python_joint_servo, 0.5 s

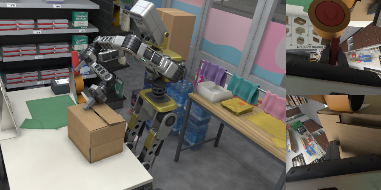R joints 75 12 -94 104 -163 72 1, 503 92 219, 79 32 -53, -54 -5 -84, 0. L joints 122 -10 -107 84 -105 87 91, 501 -78 372, 75 22 -62, -8 97 24, 22. Torso joints 451. Base. Camera 942 1235 956, -51 -73 -46, -85 52 12
right.servo_j([1.316, 0.207, -1.635, 1.816, -2.844, 1.257, 0.025])
right.gripper.move(0.000)
left.servo_j([2.132, -0.173, -1.875, 1.468, -1.832, 1.522, 1.587])
left.gripper.move(0.022)
torso.move(0.451)
base.move(0.000, 0.000, 0.000)

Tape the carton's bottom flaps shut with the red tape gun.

right.servo_j([1.411, 0.189, -1.764, 1.789, -2.859, 1.206, 0.154])
left.servo_j([2.143, -0.176, -1.869, 1.456, -1.820, 1.536, 1.561])
left.gripper.move(0.000)
